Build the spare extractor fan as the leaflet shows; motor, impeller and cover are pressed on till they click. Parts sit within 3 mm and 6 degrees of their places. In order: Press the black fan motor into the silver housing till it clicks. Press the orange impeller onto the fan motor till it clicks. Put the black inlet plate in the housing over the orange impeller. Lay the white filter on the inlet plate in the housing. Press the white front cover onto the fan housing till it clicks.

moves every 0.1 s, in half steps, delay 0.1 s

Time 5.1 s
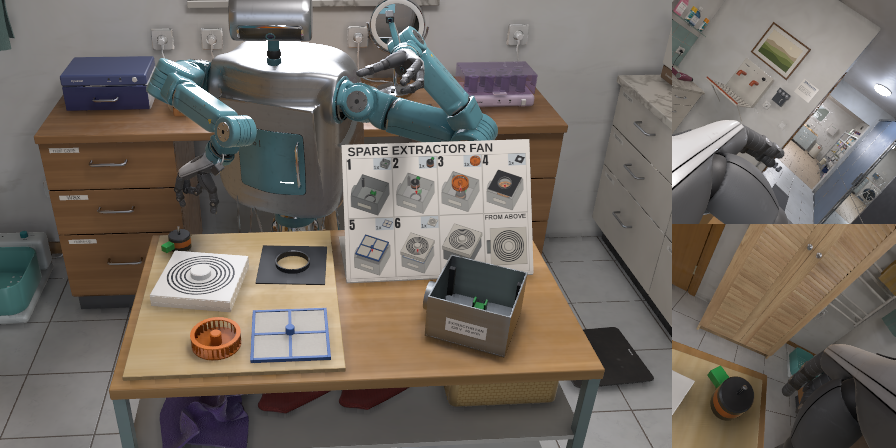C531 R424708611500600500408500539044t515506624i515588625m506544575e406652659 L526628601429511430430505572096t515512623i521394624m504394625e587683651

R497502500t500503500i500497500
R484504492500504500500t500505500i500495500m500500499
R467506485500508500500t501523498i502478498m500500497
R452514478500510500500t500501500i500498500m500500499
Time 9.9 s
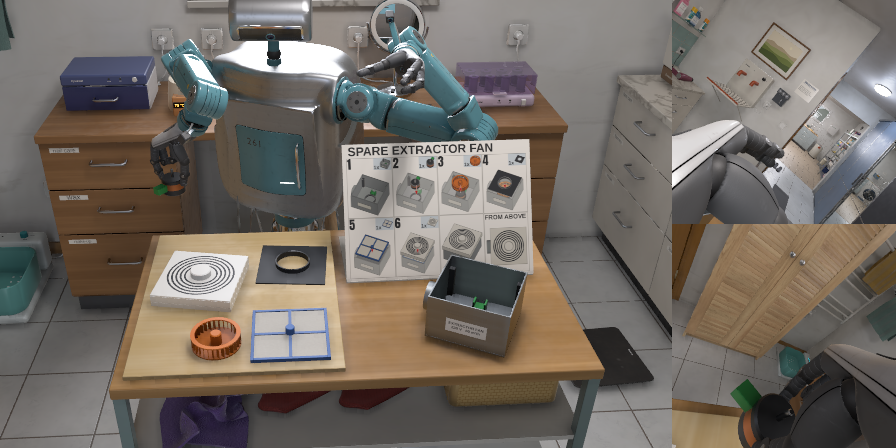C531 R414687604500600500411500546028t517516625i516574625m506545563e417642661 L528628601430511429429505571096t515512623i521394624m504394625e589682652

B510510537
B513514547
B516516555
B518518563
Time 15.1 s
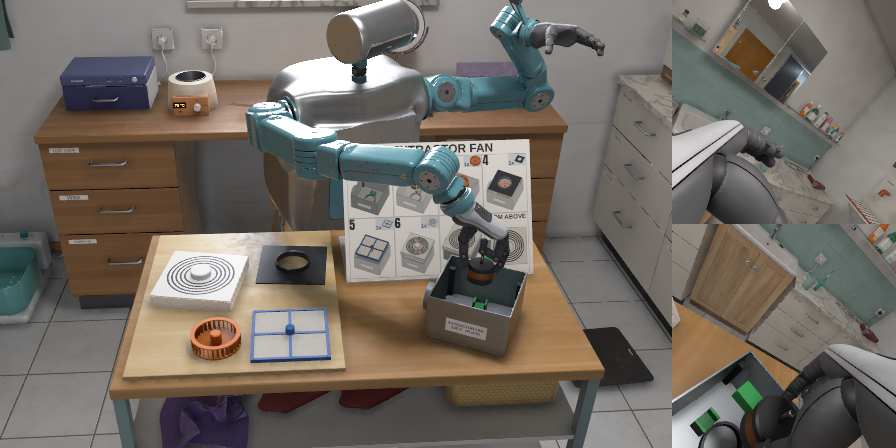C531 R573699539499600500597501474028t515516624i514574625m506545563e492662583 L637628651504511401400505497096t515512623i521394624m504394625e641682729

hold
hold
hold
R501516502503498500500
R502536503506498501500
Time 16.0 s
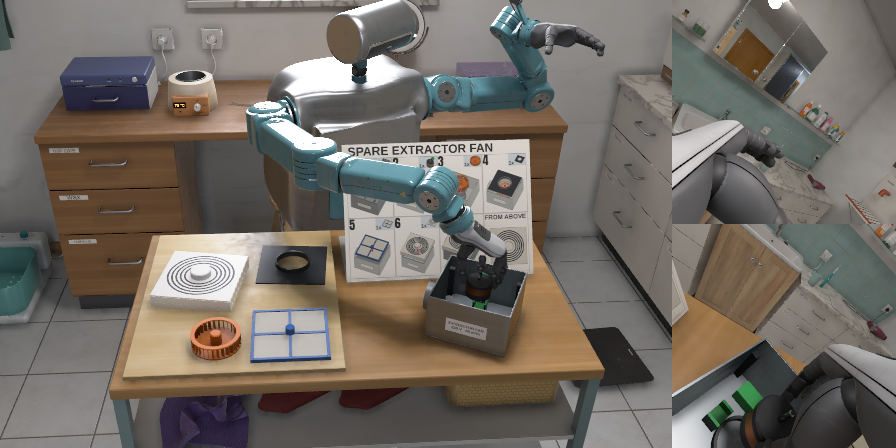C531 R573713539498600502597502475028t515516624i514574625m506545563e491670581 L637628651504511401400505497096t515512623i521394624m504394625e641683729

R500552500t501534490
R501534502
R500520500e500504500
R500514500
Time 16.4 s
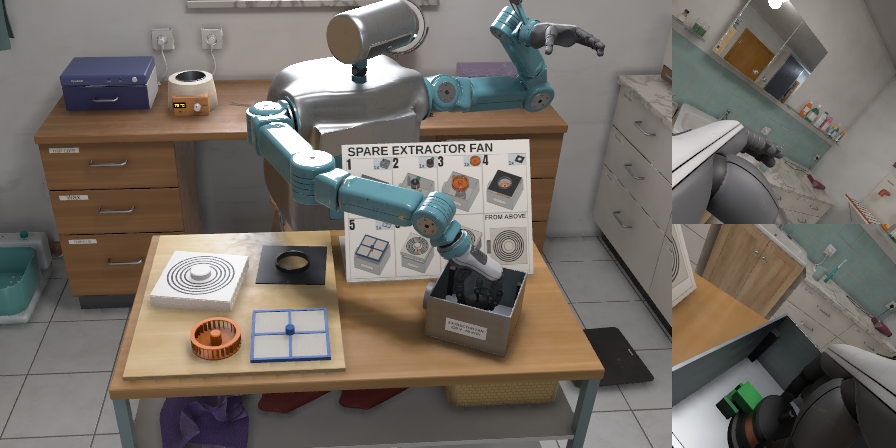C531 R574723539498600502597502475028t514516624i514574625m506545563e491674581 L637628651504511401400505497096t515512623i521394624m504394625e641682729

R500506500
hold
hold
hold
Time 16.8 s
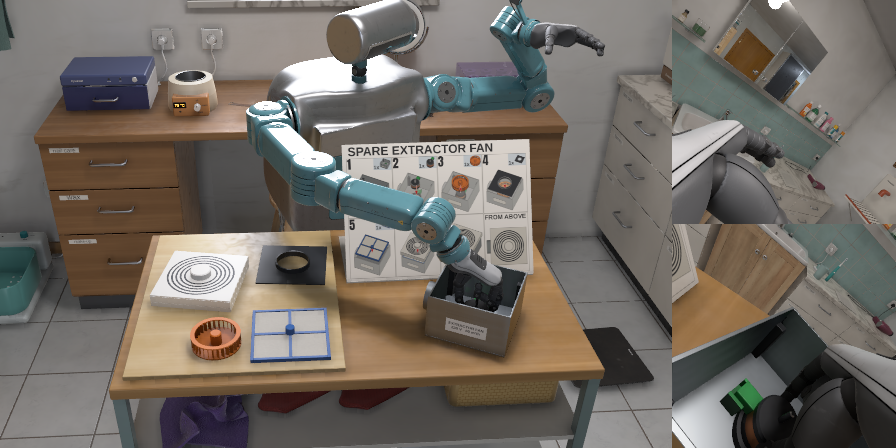C531 R573725539498600502597502475028t514516624i514574625m506545563e491674581 L637628651504511401400505497096t515512623i521394624m504394625e641682729

hold
hold
R498496501
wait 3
R499500498
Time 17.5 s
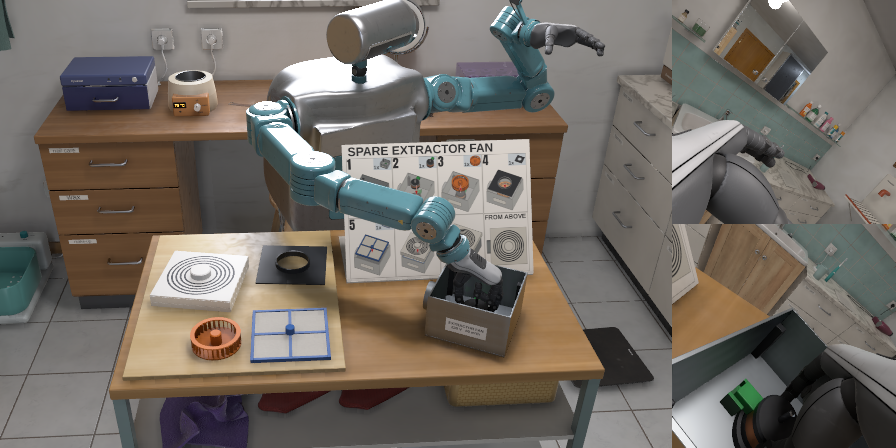C531 R573725539498600502597502475028t514516624i514574625m506545563e490674581 L637628651504511401400505497096t515512623i521394624m504394625e641682729

R499506498
R498510501
R498510501
R499510498
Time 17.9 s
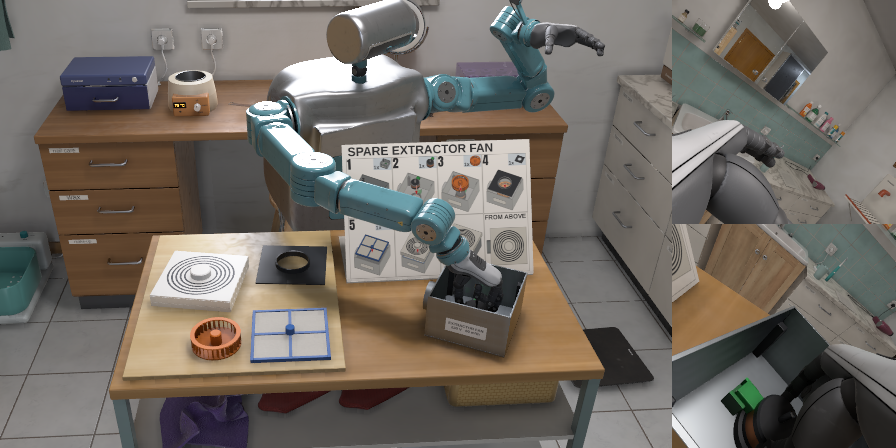C531 R573726539499600502597502475028t514516624i514574625m506545563e490675581 L637628651504511401400505497096t515512623i521394624m504394625e641682729

R499514498501500502500
R499518498
R499522498
R497526500
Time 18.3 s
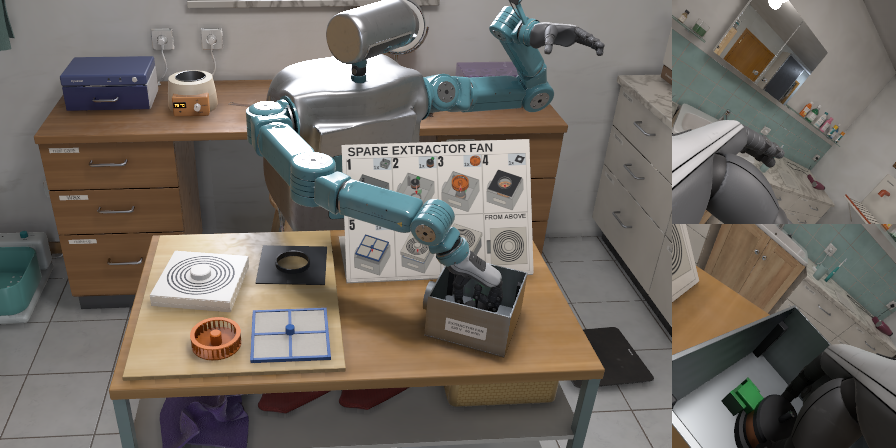C531 R574726539499600502597502475028t514516624i514574625m506545563e491676581 L637628651504511401400505497096t515512623i521394624m504394625e641683729

R497530500
R497534500t504535491
R497538500
R497542500
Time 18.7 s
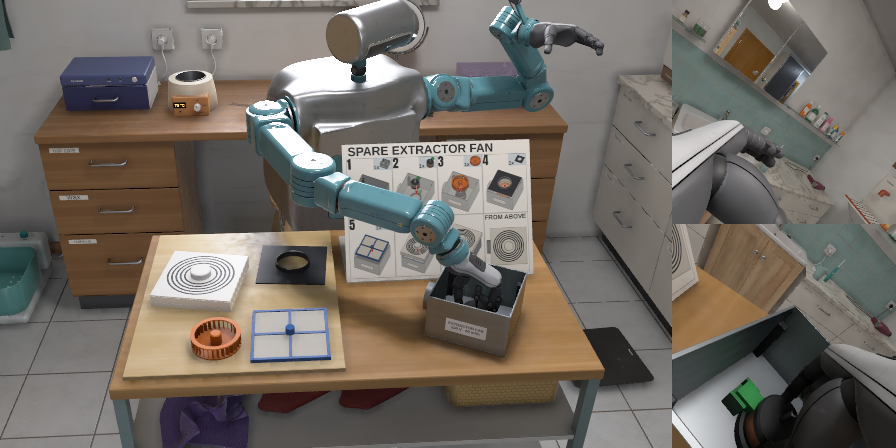C531 R574726539500600502597501475028t514515624i514573625m506545563e491676581 L637628651504510401400505497096t515512623i521394624m504394625e641683729

R496544498
R502502496500500500500
hold
L500500497
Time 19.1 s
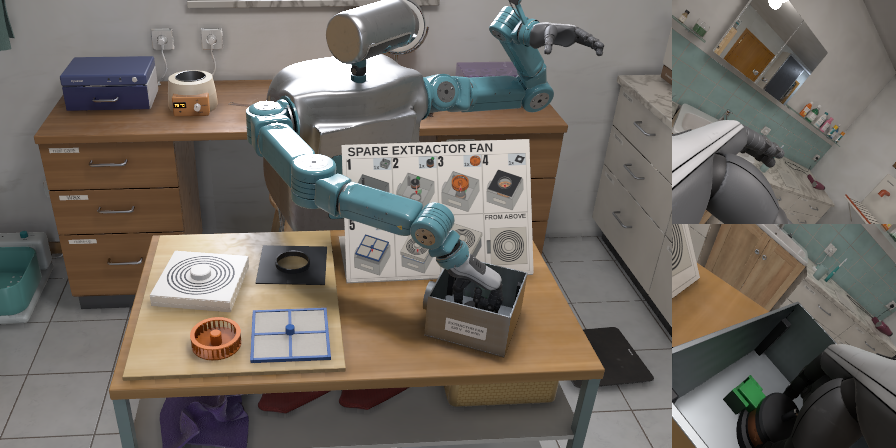C531 R574727539499600502597501475029t514514624i514573625m506545563e491676581 L637628651504511401400505497096t515512623i521394624m504394625e641683729

hold
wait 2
R500498500t502522496i503481496
Rt500504500i500497500
Rt500499500i500501500
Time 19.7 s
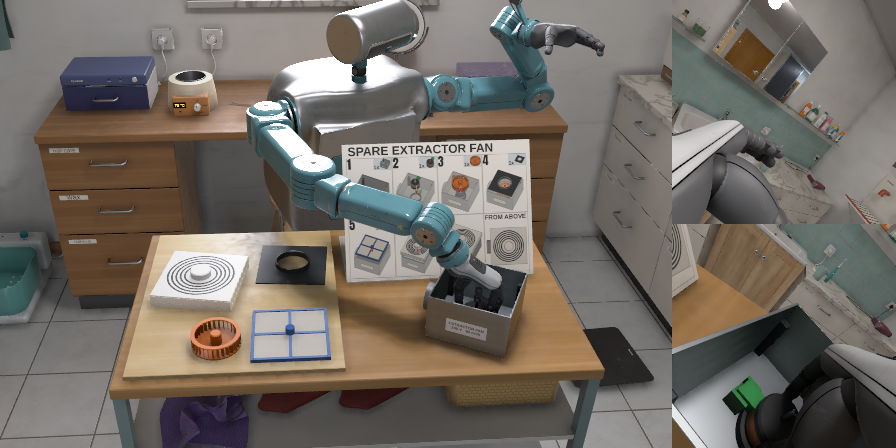C531 R574727539500600502597501475031t514513625i514574625m506545563e490676581 L637628651504511401400505497096t515512623i521394624m504394625e641683729

R500500500t500499500i500501500
Rt500499500i500501500
Rt500498500i500502500
Rt500495500i500508500m500499503
Rt501493500i501511500m500499507
Rt501496500i501508500m500499509
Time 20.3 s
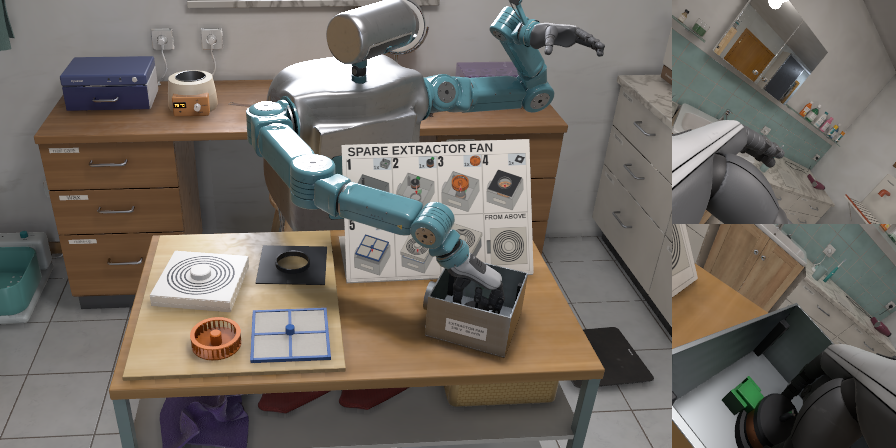C531 R574727539500600502597501475040t514508625i514582625m506544566e490676581 L637628651504511401400505497096t515512623i521394624m504394625e641683729

Ri501504500
Rt500501500m500500505
hold
hold
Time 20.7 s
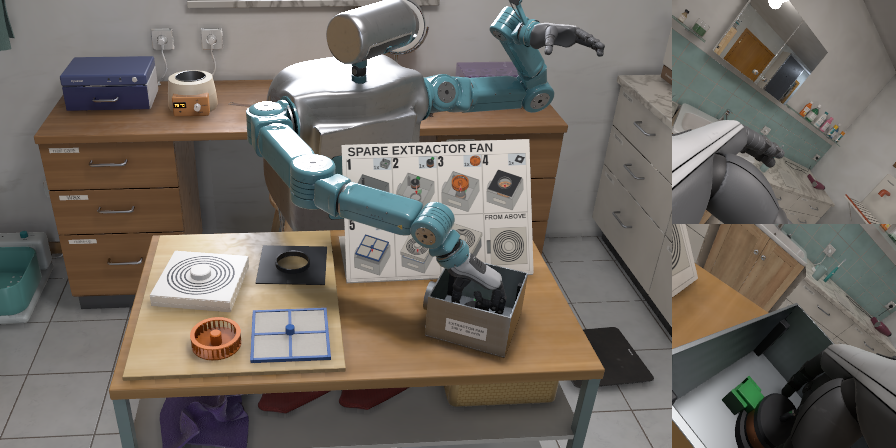C531 R574727539500600502597501475042t515507625i515586625m506543574e490676581 L637628651504511401400505497096t515512623i521394624m504394625e641683729

hold
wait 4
R500482500t500503500i500495500
R500458500t500509500i500489500
R500426500t500510500i500488500
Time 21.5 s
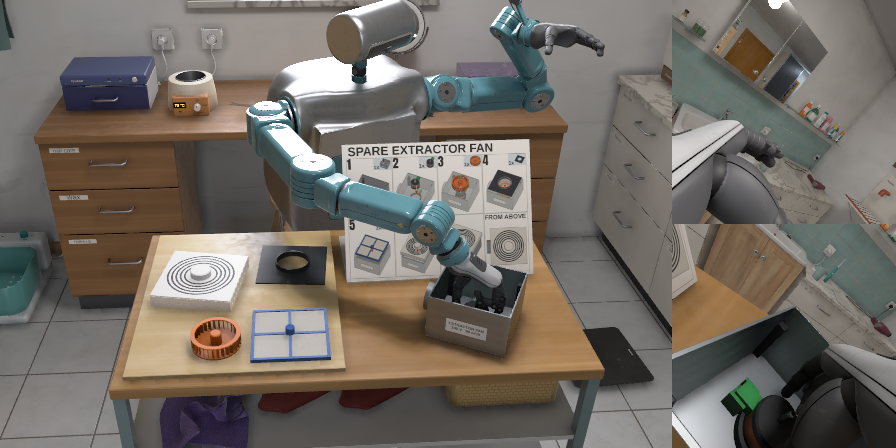C531 R574723539500600502597501475037t515510625i515581625m506543574e490675581 L637628651504511401400505497096t515512623i521394624m504394625e641683729

R497406500503502500500t500510500i500495500
R478398496509506499500t500498500i500499500
R452404493516514495500t501506499i501491499m500500499e461450491
R414438484526526491500t500501500i500498500m500500501e411470476
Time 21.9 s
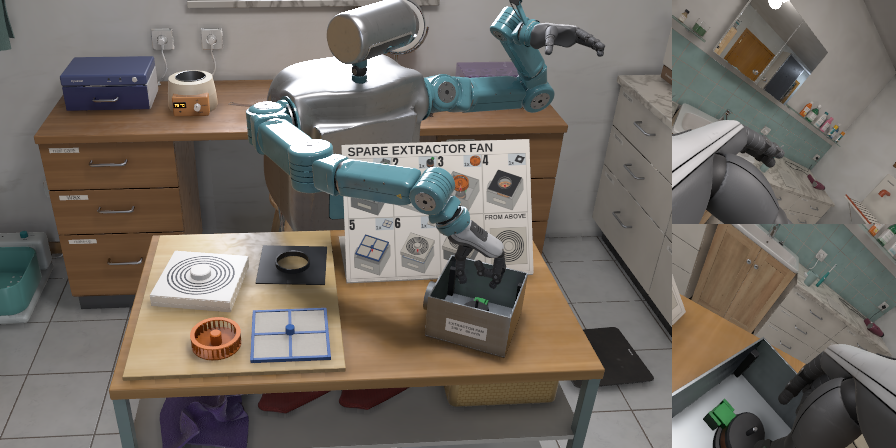C531 R569703538501600508595501470027t515516625i515574625m506543574e487665580 L637628651504511401400505497096t515512623i521394624m504394625e641683729

R386474479534534485500i500498500e372498470
R371500475539538482500t500501500i500503500m500500501e355522477
R369506477537538480500e360526491
R370510481532538479500i500501500e359528506
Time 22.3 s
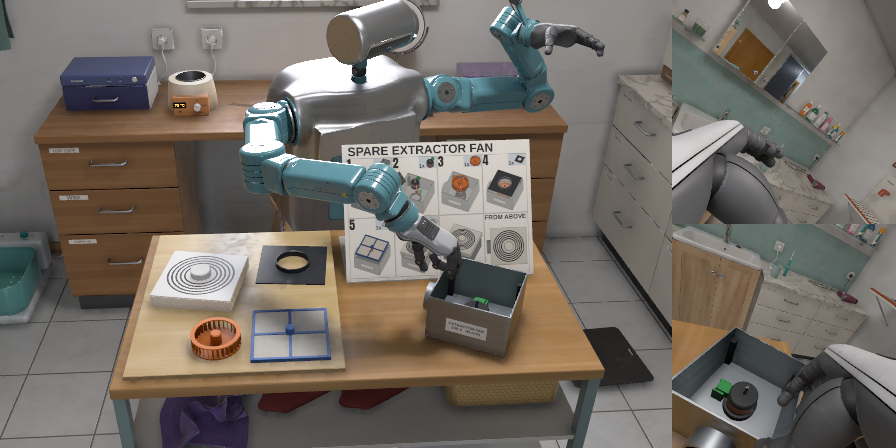C531 R545700534518594530585501447023t515519624i516573625m506543575e459667576 L637628651504511401400505497096t515512623i521394624m504394625e641683729

R369512484527538480500e363526518
R368514482523538481500e369526531
R368512482519538481500e379522538
R369508484514538485500
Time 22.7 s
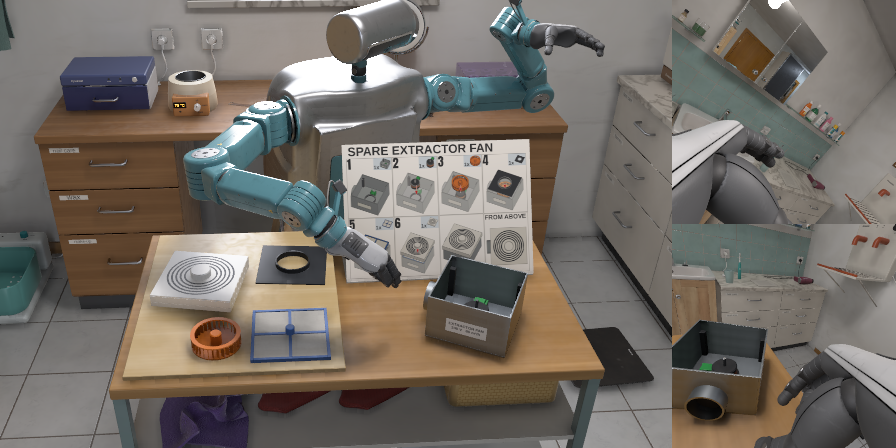C531 R518702531541584536566500425023t515520624i516573625m506543575e431672582 L637628651504511401400505497096t515512623i521394624m504394625e641683729

R371508485511538487500
R373508486507538490500
R372510487504538492500
R372510487502538496500
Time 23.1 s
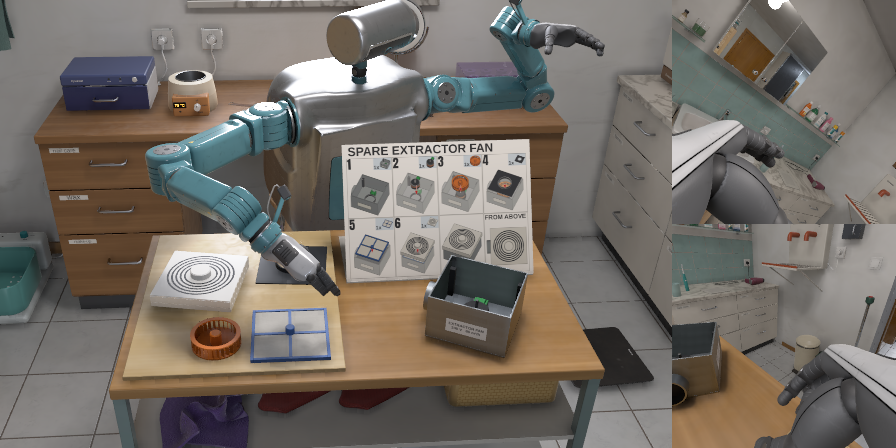C531 R492704528557578527543500410023t515520624i516573625m506543575e411675594 L637628651504511401400505497096t515512623i521394624m504394625e641683729

R373510486502538499500
R376508486500538503500
R376508489499538508500
R376508489498538511500
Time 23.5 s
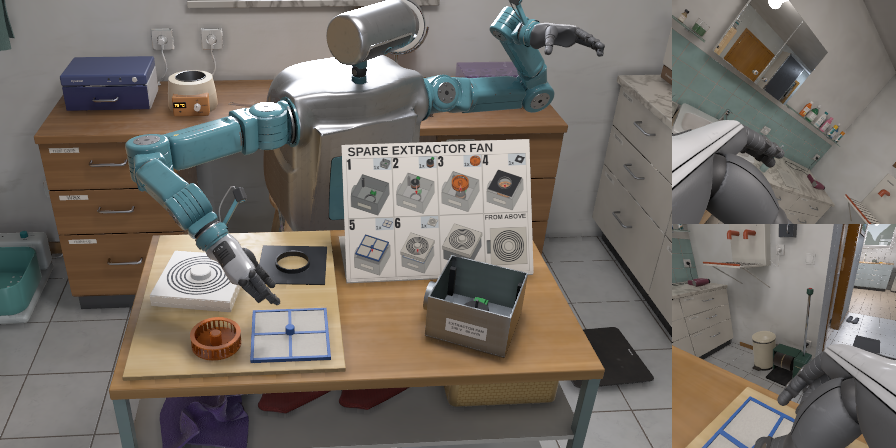C531 R466706524561579510516500401023t515520624i516573625m506543575e399675608 L637628651504511401400505497096t515512623i521394624m504394625e641683729

R379512487498538514500
R392520487499534513500
R410526489501528512500
R441530494501518509500
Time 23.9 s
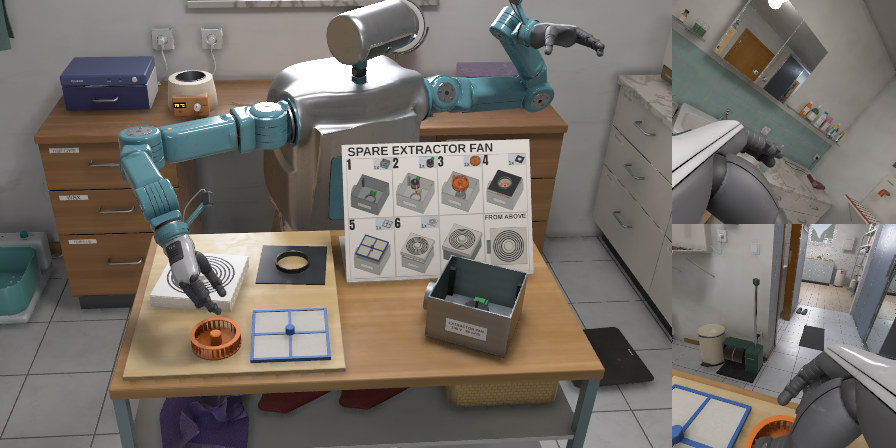C531 R443710521554584496492500400023t515520624i516573625m506543575e394675616 L637628651504511401400505497096t515512623i521394624m504394625e641683729

R469530498499510506500
R489520498500504503500
hold
hold
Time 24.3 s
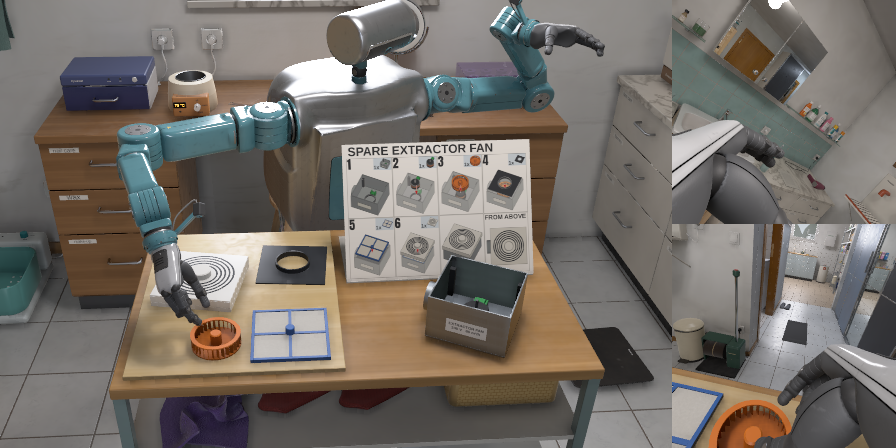C531 R439714521552585493487500401023t515520624i516573625m506543575e394675617 L637628651504511401400505497096t515512623i521394624m504394625e641683729

hold
hold
R512516499t500503500i500498500
R523532498t500505500i500496500
R528548497
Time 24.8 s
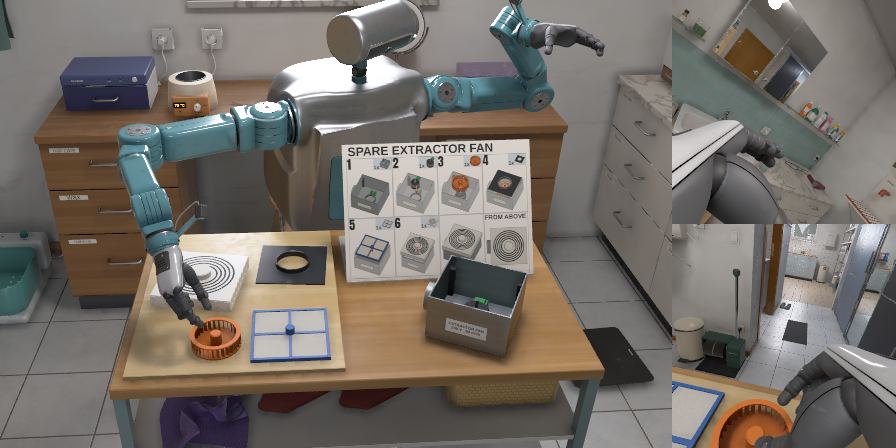C531 R441717520552585493487500401020t516522624i516572625m506543575e394675617 L637628651504511401400505497096t515512623i521394624m504394625e641683729

R525552497t500504500i500496500
R513548498t500504500i500496500
R504538499t499504500i499496500
R500522500t499504500i499496500
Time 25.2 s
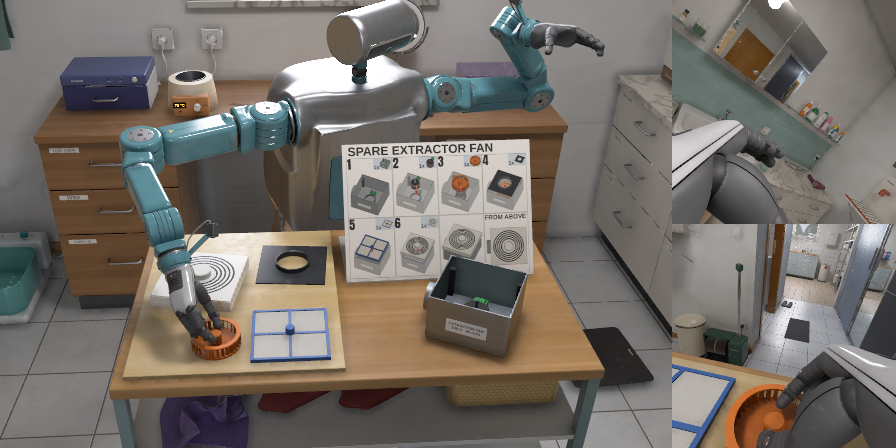C531 R444727520552585494488500401013t515527624i515567625m506543575e395676614 L637628651504511401400505497096t515512623i521394624m504394625e641683729

Rt500504500i500496500
Rt500504500i500495500
Rt500504500i500495500
Rt500503499i500496499
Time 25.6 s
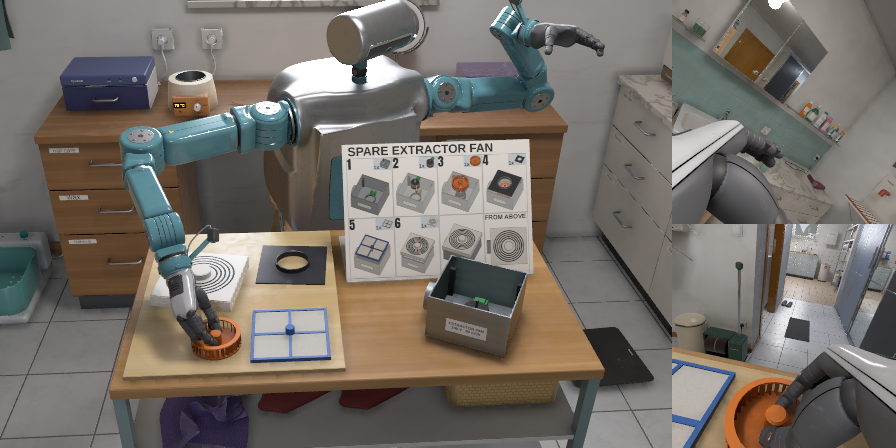C531 R444727520552585493488500401008t515530625i515564626m506543575e395676614 L637628651504511401400505497096t515512623i521394624m504394625e641683729

Rt501512496i502488496m500500497
Rt502521492i503480492
Rt503523492i504479492m500500497
Ri504479492m500500497
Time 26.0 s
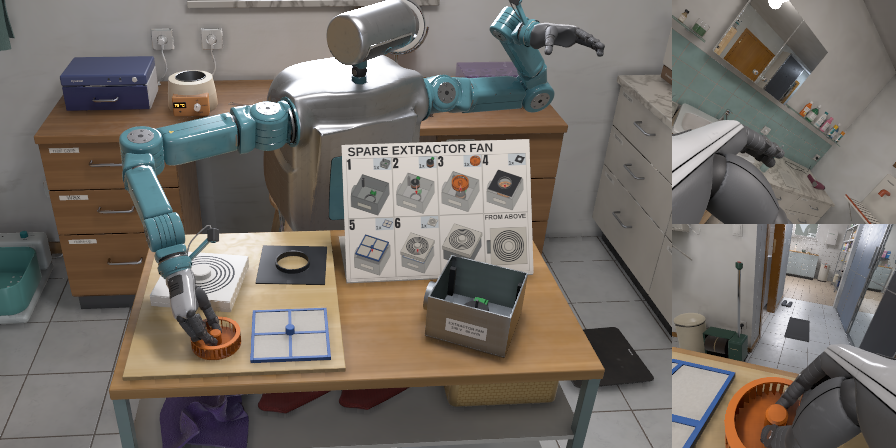C531 R444727520552585493487500401005t515532624i515562625m506543572e395676614 L637628651504511401400505497096t515512623i521394624m504394625e641683729

Rt502519494i503481493m500500497
Rt501512497i501488496m500500497
R500490500t501509497i500491497m500500497
R500472500m500500497
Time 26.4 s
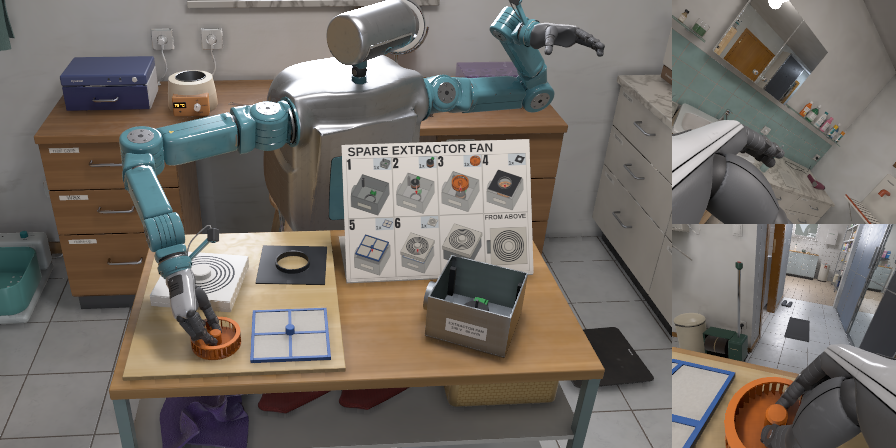C531 R444727520552585493487500401006t515531624i515562625m507544568e395676614 L637628651504511401400505497096t515512623i521394624m504394625e641683729

R512446499500498500500m500500497
R529424496500496500500m500500497
R559422489500494500500
R588434485500490500500m500501498
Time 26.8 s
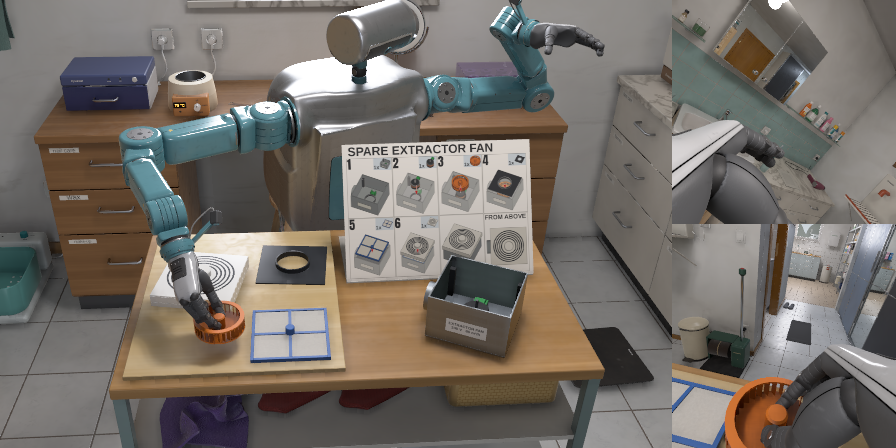C531 R450713519552585495490500401006t515531624i515563625m507544565e397675612 L637628651504511401400505497096t515512623i521394624m504394625e641683729

R611448483500488500500e540492439
R619458483500486500500t502512497i502488496m500501499e549486432
R623466485500486500500t502510498i502490497m500501499
R623472489501486502500t502511497i502489497
